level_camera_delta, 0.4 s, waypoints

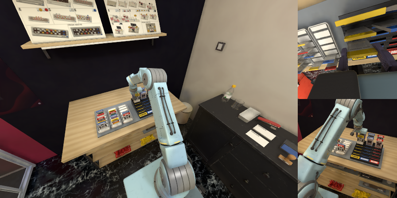R -139 578 701, -8 98 16, 90 0 44, 57. Base. Camera 739, 0 65 76, 100 0 0

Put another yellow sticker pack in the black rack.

R501512501500498500497 B500500500
